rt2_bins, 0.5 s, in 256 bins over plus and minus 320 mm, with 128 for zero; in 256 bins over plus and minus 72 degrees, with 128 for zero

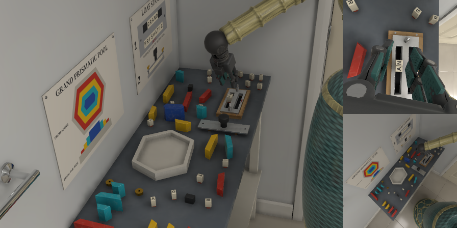R 707 -278 951, 11 -48 -87, -98 -22 0, 34. Base. Camera -259 1017 1791, 60 -60 -52, -73 -68 -5

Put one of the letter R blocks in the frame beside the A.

0 149 117 130 132 128 40 177 128 128 128
